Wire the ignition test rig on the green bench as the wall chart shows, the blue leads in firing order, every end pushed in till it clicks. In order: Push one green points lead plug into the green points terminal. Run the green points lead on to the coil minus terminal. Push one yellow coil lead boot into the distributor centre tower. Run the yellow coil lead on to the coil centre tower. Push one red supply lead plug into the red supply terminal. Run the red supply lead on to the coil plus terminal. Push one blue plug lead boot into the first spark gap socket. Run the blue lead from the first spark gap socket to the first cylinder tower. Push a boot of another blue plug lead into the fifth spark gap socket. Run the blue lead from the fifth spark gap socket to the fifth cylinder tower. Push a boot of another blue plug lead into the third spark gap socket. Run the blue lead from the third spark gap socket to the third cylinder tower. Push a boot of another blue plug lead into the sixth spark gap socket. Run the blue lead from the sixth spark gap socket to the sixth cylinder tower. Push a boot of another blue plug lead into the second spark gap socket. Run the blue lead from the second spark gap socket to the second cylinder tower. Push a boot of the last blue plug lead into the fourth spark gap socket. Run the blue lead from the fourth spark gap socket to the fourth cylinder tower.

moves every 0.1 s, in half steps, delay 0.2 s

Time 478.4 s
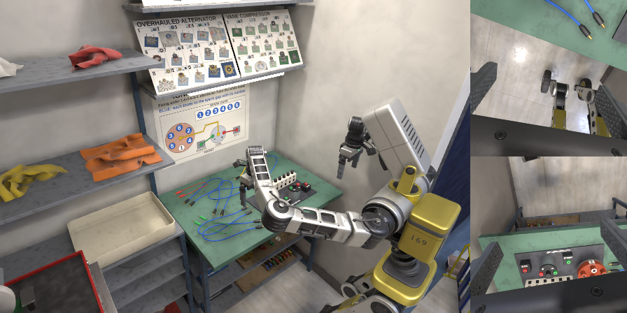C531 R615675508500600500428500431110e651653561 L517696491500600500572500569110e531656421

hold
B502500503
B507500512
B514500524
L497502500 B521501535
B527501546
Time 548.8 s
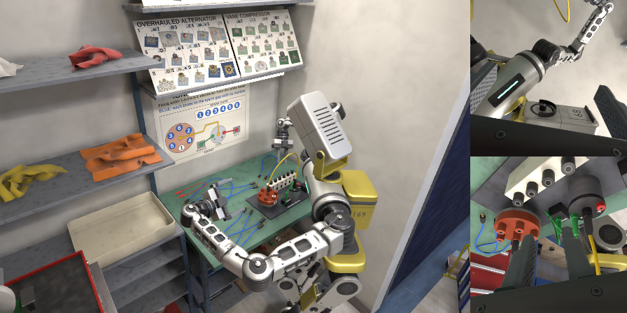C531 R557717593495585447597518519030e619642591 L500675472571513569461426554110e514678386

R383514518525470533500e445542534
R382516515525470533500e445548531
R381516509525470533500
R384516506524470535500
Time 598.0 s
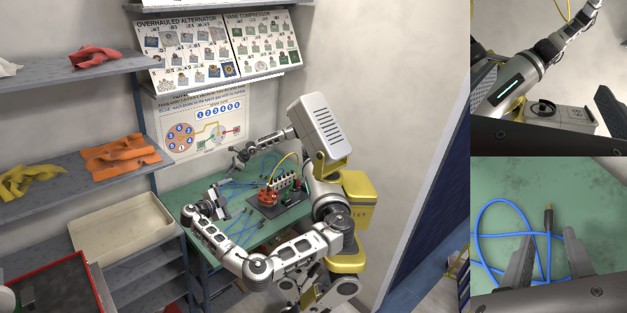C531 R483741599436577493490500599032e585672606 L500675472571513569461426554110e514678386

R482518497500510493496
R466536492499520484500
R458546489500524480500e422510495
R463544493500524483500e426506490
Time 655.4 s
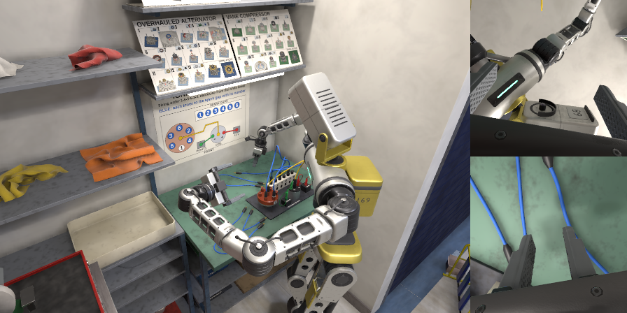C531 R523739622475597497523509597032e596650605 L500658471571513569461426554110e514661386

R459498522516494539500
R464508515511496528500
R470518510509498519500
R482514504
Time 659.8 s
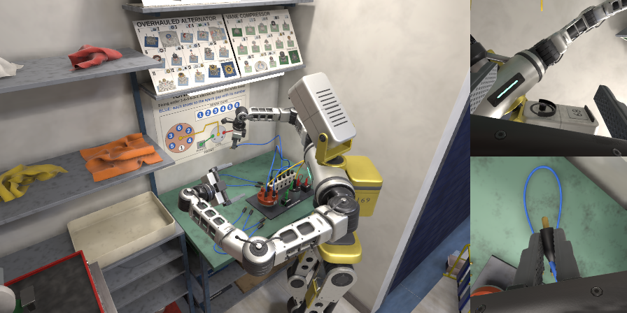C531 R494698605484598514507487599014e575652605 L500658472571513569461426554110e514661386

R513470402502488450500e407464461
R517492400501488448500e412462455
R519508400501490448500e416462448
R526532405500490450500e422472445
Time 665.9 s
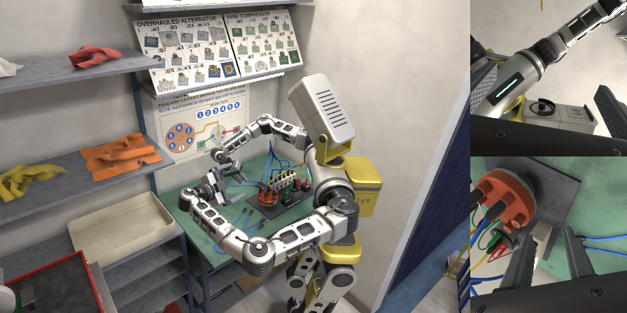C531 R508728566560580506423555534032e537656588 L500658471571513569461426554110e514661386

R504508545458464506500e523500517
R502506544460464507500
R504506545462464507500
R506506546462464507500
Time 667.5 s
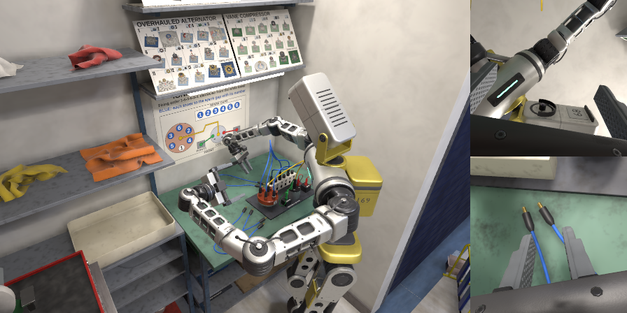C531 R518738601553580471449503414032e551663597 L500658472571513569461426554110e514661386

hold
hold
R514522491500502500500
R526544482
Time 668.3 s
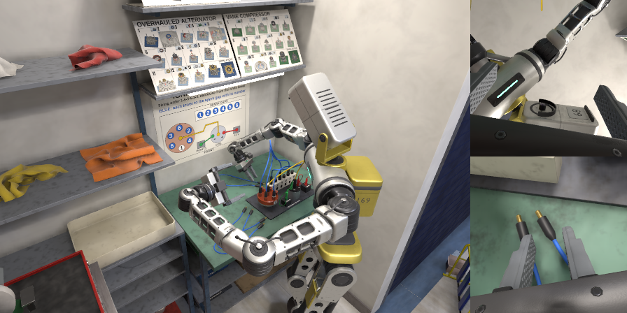C531 R525749597553579469450500413032e554666598 L500658472571513569461426554110e514661386

R520532497
R514524498
R508516499
R504508498
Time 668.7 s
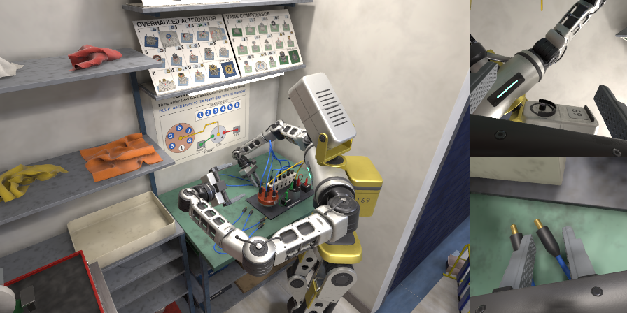C531 R530757595553579469449500414032e556669598 L500658472571513569461426554110e514661386

R503504500
hold
hold
hold
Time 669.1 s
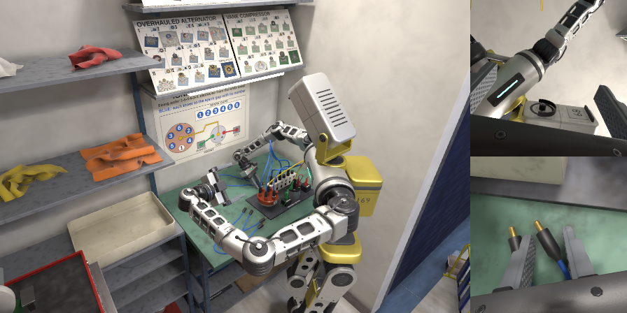C531 R531759595553579469449500414032e556670598 L500658471571513569461426554110e514661386

R500500500500500500468
hold
hold
hold
hold
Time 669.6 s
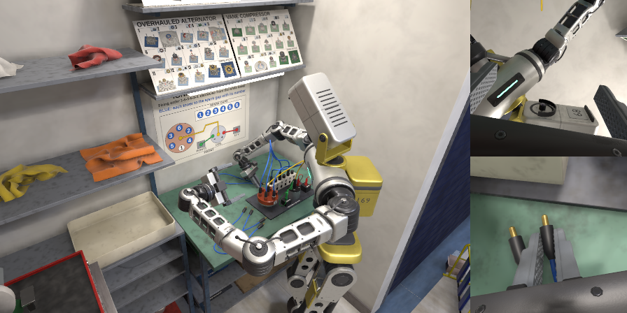C531 R531759595553579469449500414014e556670598 L500658471571513569461426554110e514661386

hold
R504476498
R508452496502502501500
R512442501506510499500
R516444509508522496500
R519456521512538491500
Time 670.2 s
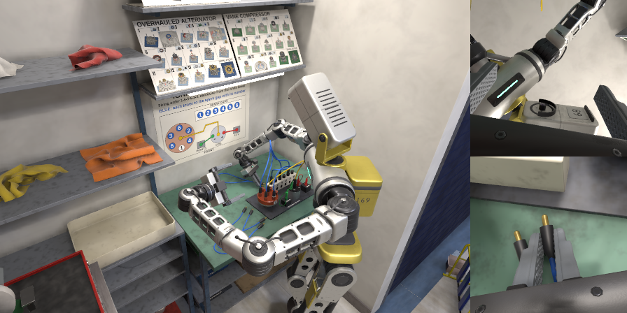C531 R532754594552579469449500414014e559667600 L500658472571513569461426554110e514661386

R519470531516550489500
R520482537520556487500
R521486538522556487500
R523488537522554487500
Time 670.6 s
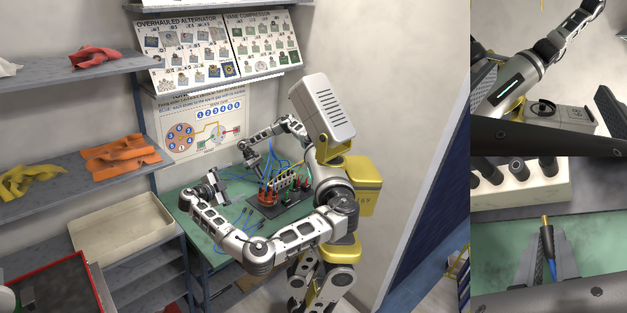C531 R535745598549580464433509427014e568662603 L500658471571513569461426554110e514661386

R523490537521554485500
R521490538520554483500
R521492535521552481500
R522492534523552479500
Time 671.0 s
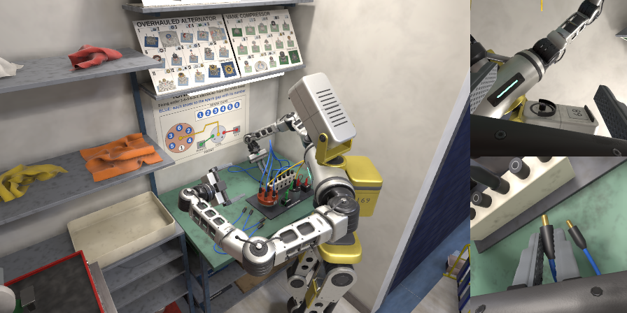C531 R540742607540581458409527468014e575660605 L500658471571513569461426554110e514661386

R522492534523552479500
R523492532521552478500
R525492531521550475500
R525492531519550474500
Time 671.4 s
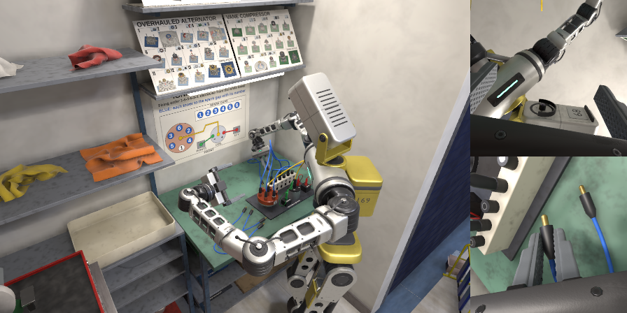C531 R545740614535583456410543510014e579658605 L500658471571513569461426554110e514661386

R526492529520550473500
R525492526519550471500
R525492523519550471500
R525494521518548469500
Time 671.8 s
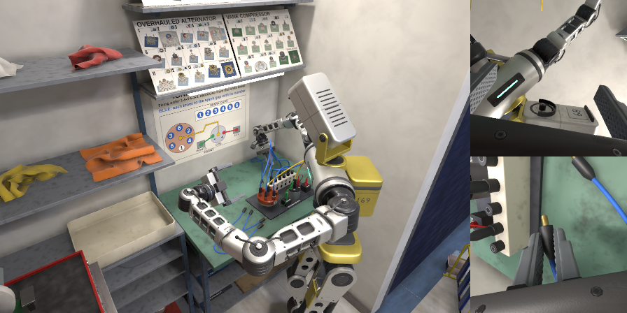C531 R550738621534583455431554548014e581658606 L500658472571513569461426554110e514661386

R527492517517548467500
R526492515517548467500
R526492515517548467500
R526492512515546466500
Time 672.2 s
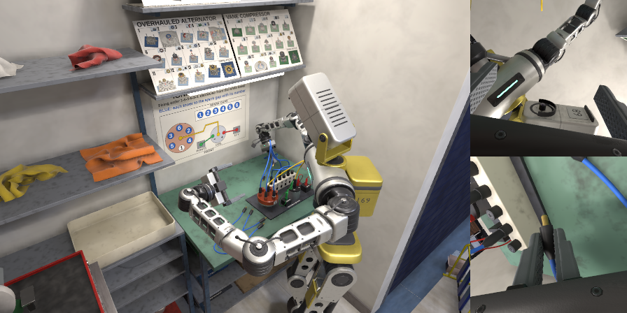C531 R556737625536581453467558575014e581658606 L500658471571513569461426554110e514661386

R527490507513546465500
R525490503512548464500
R526490499512548464500
R525490496510546463500
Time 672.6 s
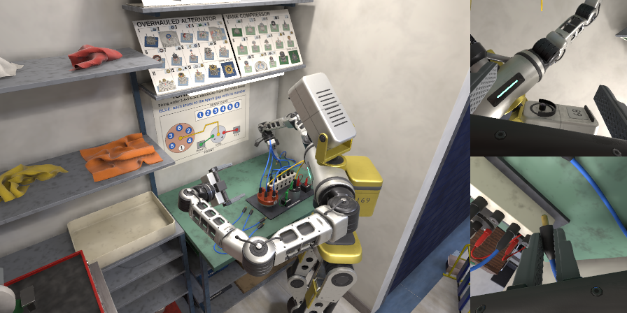C531 R562735628538577449510552585014e580659605 L500658472571513569461426554110e514661386

R525488493509546464500
R524490488509546464500
R525490483510546463500
R525490476507546463500
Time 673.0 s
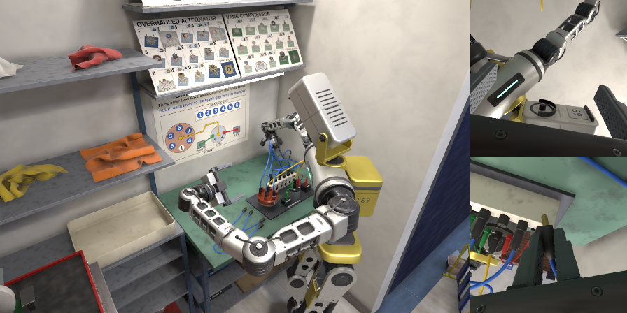C531 R566733627539571442547539579014e579660605 L500658471571513569461426554110e514661386

R525490469506544465500
R525492463507540468500
R524494458506534472500e548480498 Le502500501
R524500453503522482500e553478499
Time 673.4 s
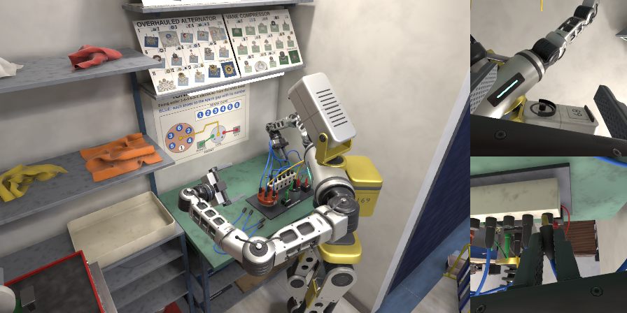C531 R572731622535564432582514556014e583658606 L500658472571513569461426554110e514661386

R523504452500510493500e550480497
R519504457e541482495
R513506465e534490495
R507504480e521496495
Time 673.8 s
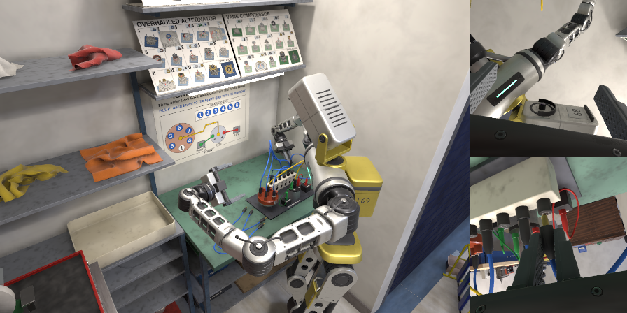C531 R578730612532561428591501541014e594653605 L500658472571513569461426554110e514661386

Re507496498
R500500500501502498500
hold
R500498500500500500500
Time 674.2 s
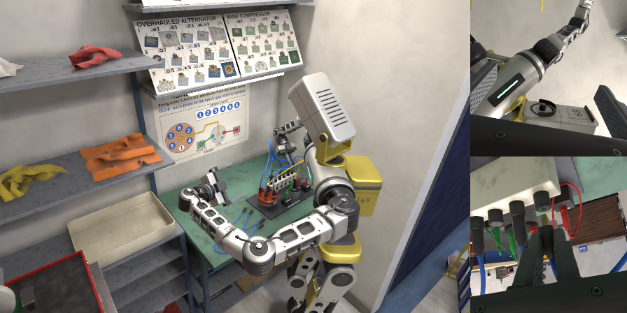C531 R579731607532562428591501541014e598652604 L500658471571513569461426554110e514660386

R502500501
R502504501
R502506501
R500508500
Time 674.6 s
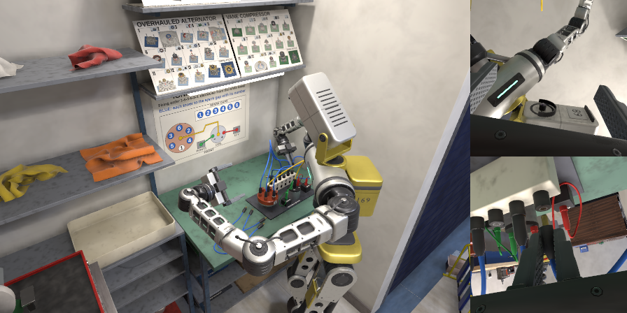C531 R579731607532562428591500540014e599652604 L500658472571513569461426554110e514660386

R500510500
R500512500
R500512500
R500512500
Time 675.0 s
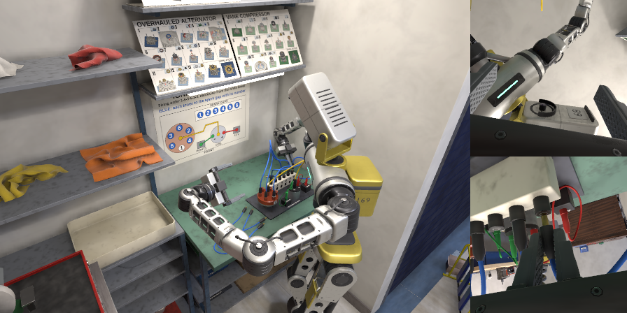C531 R580733608532562428591500540014e597653605 L500658471571513569461426554110e514660386

R502514501
R500516500503500500500
R501516498
R501518498
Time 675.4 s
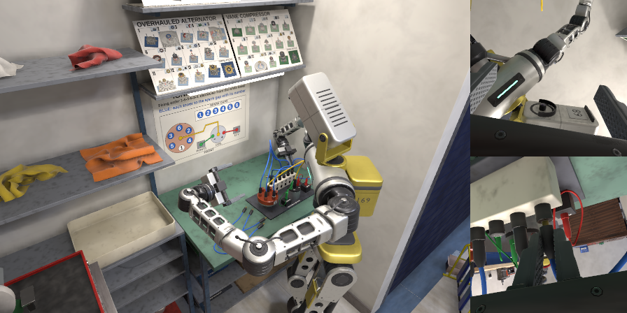C531 R579735608531561427592501540014e595653605 L500658471571513569461426554110e514660386

R501522498503500502500
R503516500
hold
hold
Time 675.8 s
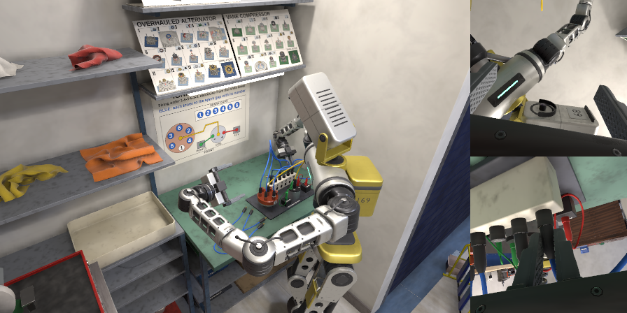C531 R579737608531562428592500540014e594654605 L500658471571513569461426554110e514660386

R503508500
R503504500504498501513
R502502501
R500500500500500500500
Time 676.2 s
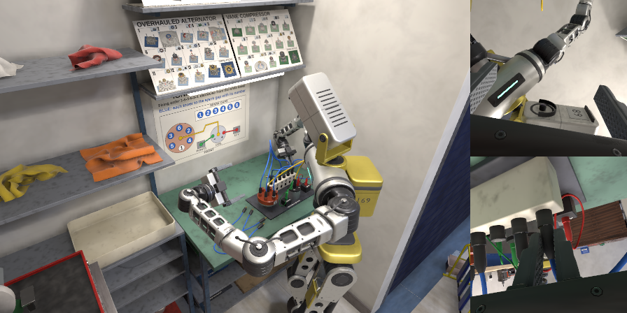C531 R579737608531562428592501540014e594654605 L500658471571513569461426554110e514660386

hold
hold
hold
R493488517
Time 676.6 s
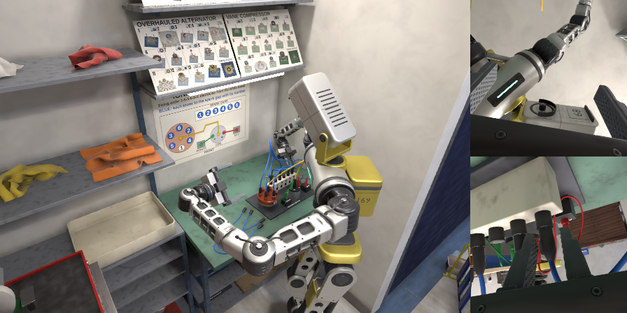C531 R580737608531563429591500540027e595653605 L500658471571513569461426554110e514660386

R483478537
R476472549
R475472551500500503500
R474478545501500508500
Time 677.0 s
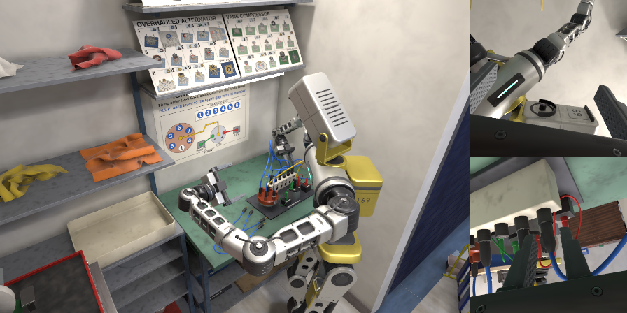C531 R577734613531563429591500540027e593654605 L500658471571513569461426554110e514660386

R471490539500498517505
R463508530501498533500
R456522522502498548500
R457526518503498557500
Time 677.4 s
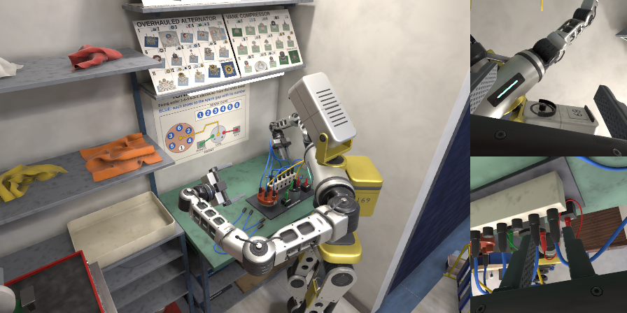C531 R571730622525566429591509541032e586657606 L500658471571513569461426554110e514660386

R458524513503496557500
R462522511506494556500
R463522510506492556500
R468520509508490556500
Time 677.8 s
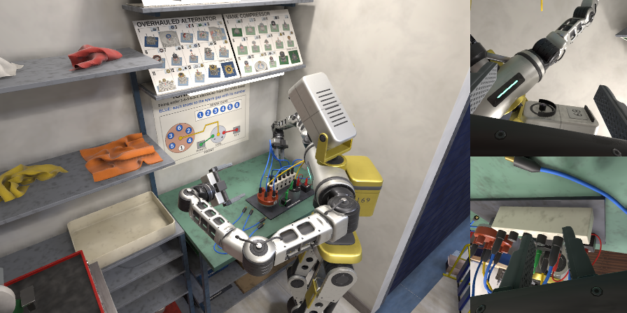C531 R563735626502572430581540543032e583658606 L500658471571513569461426554110e514660386

R471518506510488554500
R475514504511486553500
R479512502514484552500
R483510500518482550500
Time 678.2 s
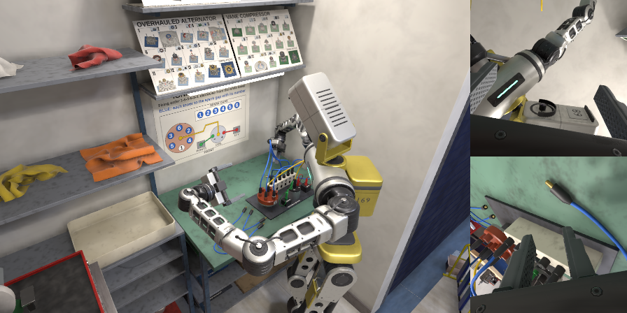C531 R555739627475571434551568553032e583660605 L500658471571513569461426554110e514660386

R487508498519480549500
R492506497523478547500
R498504493526474542500
R502498494531472538500
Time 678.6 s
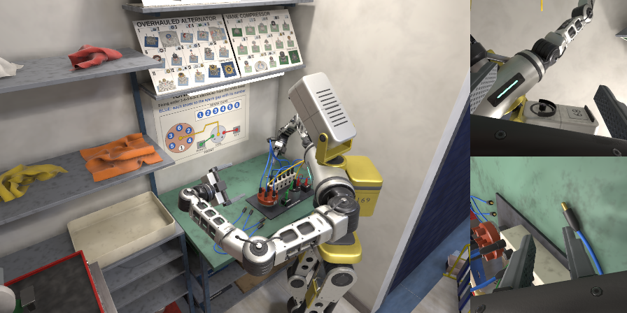C531 R552741627458566438516573567032e584660605 L500658471571513569461426554110e514660386

R508496493537472535500
R513496492540472530500
R518494493544470525500
R519492494546472519500
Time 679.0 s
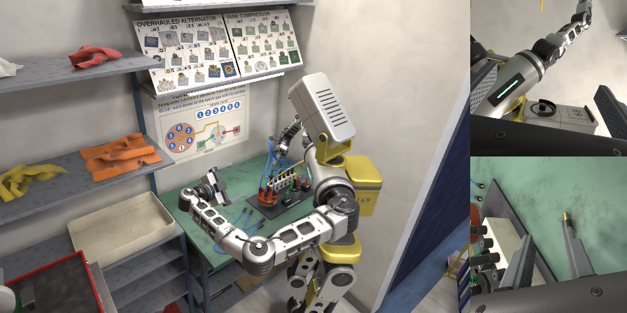C531 R553741626451568446483554583032e590655606 L500658472571513569461426554110e514660386

R520490497548474513500
R518492499546476509500
R516494499540480507500
R510500500529486504500
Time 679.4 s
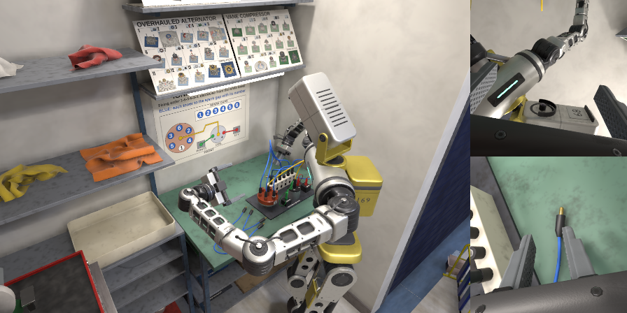C531 R556740625452579461460520590032e602644603 L500658471571513569461426554110e514660386

R503506500520492503500
R500506500512496501500
hold
hold
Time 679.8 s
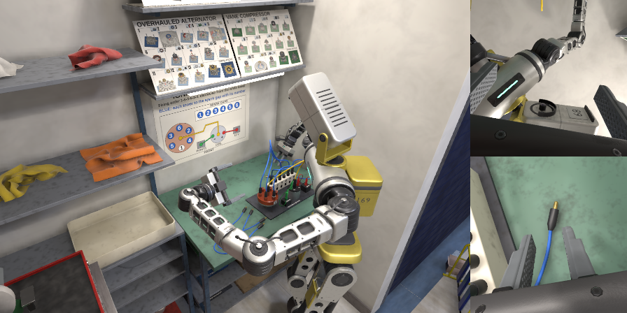C531 R558740624452584473451500587032e608638600 L500658471571513569461426554110e514660386

hold
R489522492498504499500
R476544485498508499500
R471554481500508500500
R473552483501508498500
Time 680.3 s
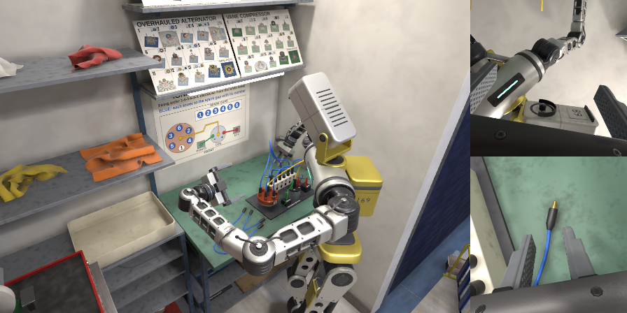C531 R557742624452584474452500588032e608639600 L500658471571513569461426554110e514660386

R476548489
R478544496
R483536500
R488526499
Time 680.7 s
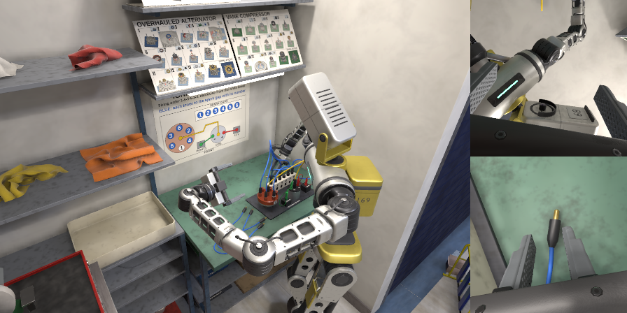C531 R552753621452584477457500590032e603646603 L500658471571513569461426554110e514660386

R493514500
R496508499
hold
hold
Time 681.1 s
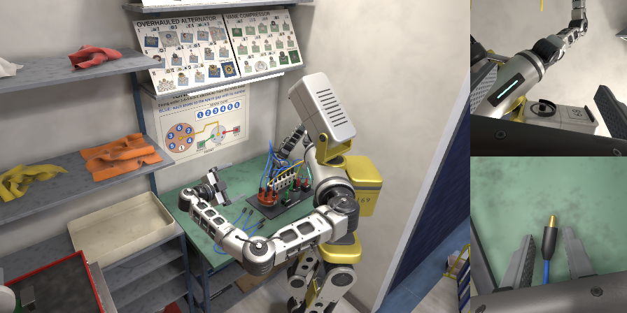C531 R549759621452585477457500590032e598650604 L500658471571513569461426554110e514660386

R500500500
hold
R500500500500500500468
hold
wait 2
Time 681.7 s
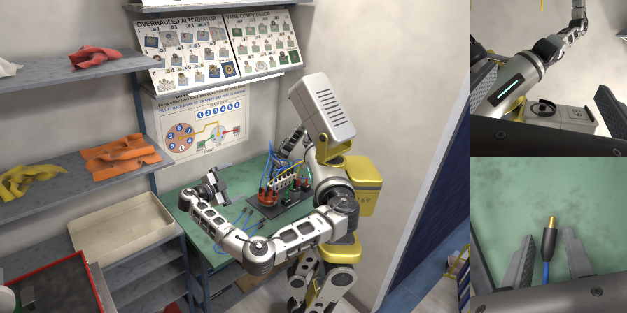C531 R548759621452585477457500590029e598651604 L500658471571513569461426554110e514660386

hold
hold
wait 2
R497480498
R491456496
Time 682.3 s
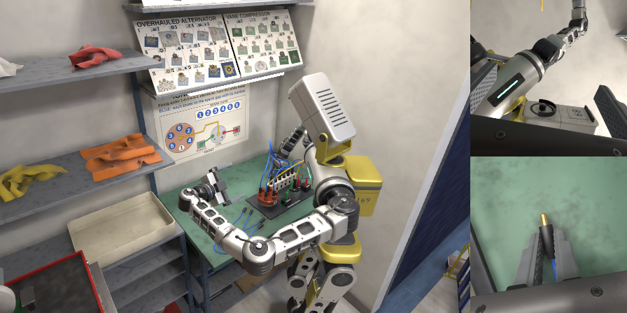C531 R548759621452585477457500590014e598651604 L500658472571513569461426554110e514660386

R489438492494498501500
R485430487485496504500
R478428479471490509500
R473426473462486511500
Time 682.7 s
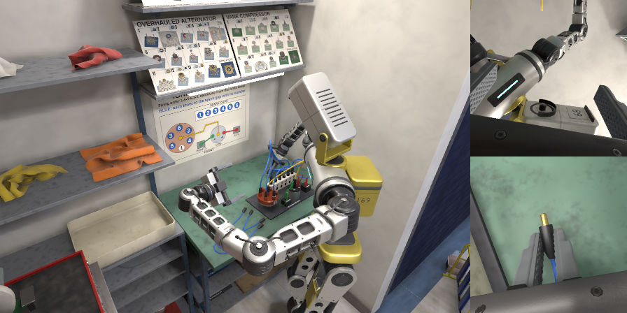C531 R546749619452584474456502590014e602645603 L500658471571513569461426554110e514660386

R471426469453482513500
R468428466450482513500
R466428465449482515500
R466428462448482514500
